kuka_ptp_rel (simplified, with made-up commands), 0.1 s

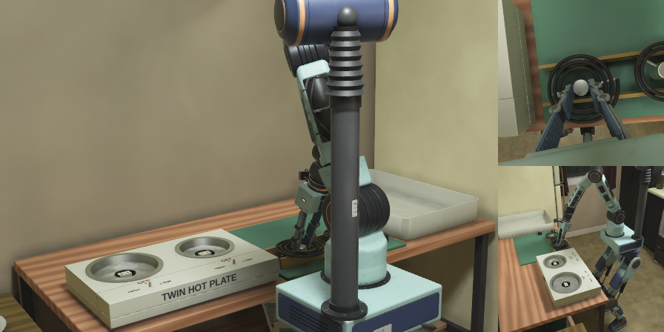R joints -4 24 -41 132 70 30 -99, 422 -179 63, 36 3 -93, 8 -100 0, 32. Torso joints 348. Base. Camera -1010 1008 741, 79 -56 -24, -58 -81 -3

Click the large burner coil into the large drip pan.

PTP_REL {A1 -1.07, A2 -1.08, A3 -1.11, A4 -0.05, A5 -2.28, A6 0.24, A7 2.20}
GRIP(23.0)
